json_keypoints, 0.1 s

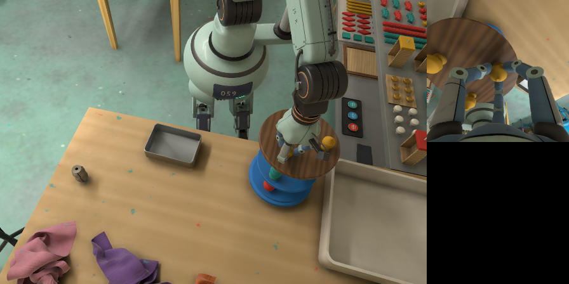R 460 54 278, 1 1 -100, -23 -97 -2, 25, tips 0 -20 146, 19 8 146, -17 12 145. Base. Camera 828 -226 962, -51 12 -85, 13 99 6
{"arm": {"points": [458.7, 51.9, 398.3, 465.6, 75.7, 278.7, 455.1, 31.7, 277.9], "thumb": [0.0, -19.9, 145.7], "index": [19.4, 7.5, 145.5], "middle": [-17.0, 12.4, 145.3]}, "base": [0.0, 0.0, 0.000]}

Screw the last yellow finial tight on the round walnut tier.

{"arm": {"points": [458.1, 52.1, 397.3, 464.0, 68.2, 277.6, 454.5, 39.2, 277.1], "thumb": [1.0, -0.9, 135.8], "index": [-12.6, 4.6, 128.5], "middle": [1.4, -10.7, 130.2]}}
